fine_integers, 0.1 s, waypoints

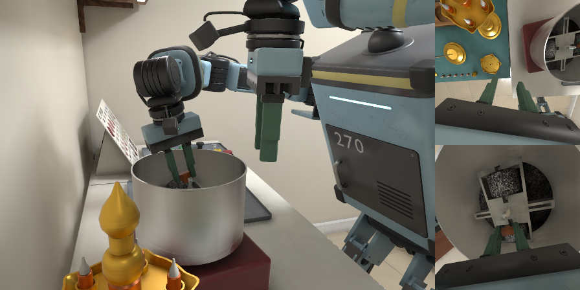R 530 -81 1015, -23 0 -97, 97 4 -23, 25. L 493 178 1147, 0 0 -100, -37 -93 0, 40. Base. Camera 699 511 1261, -37 -89 -28, -93 38 2
53000,-8076,101451,-20548,-21346,2446,2469,49320,17773,114701,30826,-5982,53,4037,0,0,0

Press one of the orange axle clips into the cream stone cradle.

52918,-8046,100287,-20714,-21347,2338,0,49308,17694,114677,30877,-5844,5,4037,0,57,0
